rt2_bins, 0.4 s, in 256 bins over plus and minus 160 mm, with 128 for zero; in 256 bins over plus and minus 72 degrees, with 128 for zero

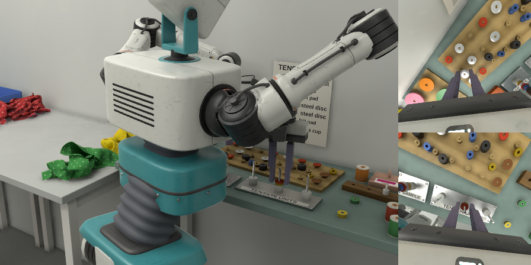R 318 -124 48, 0 0 -100, 46 -89 0, 30. L 413 182 54, 0 0 -100, -45 -89 0, 28. Base. Camera -616 -873 585, 62 72 -33, 76 -65 0

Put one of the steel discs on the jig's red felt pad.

0 129 128 154 128 128 128 195 88 72 152 128 128 128 212 128 128 128
